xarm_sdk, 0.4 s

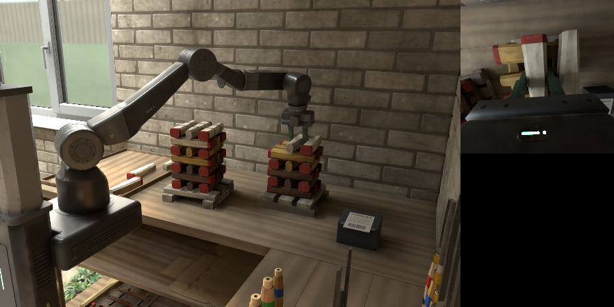R 698 -437 241, 19 0 -98, 3 -100 0, 39. Base. Camera -689 -893 625, 84 45 -29, 48 -88 1
arm.set_servo_cartesian([697.6, -436.7, 240.8, 179.9, -11.1, 1.7])
arm.set_gripper_position(303)
base.move(0.0, 0.0, 0.0)

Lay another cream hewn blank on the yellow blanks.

arm.set_servo_cartesian([697.4, -436.9, 240.3, 179.9, -11.1, 1.7])
arm.set_gripper_position(419)
base.move(0.1, 0.1, 0.0)
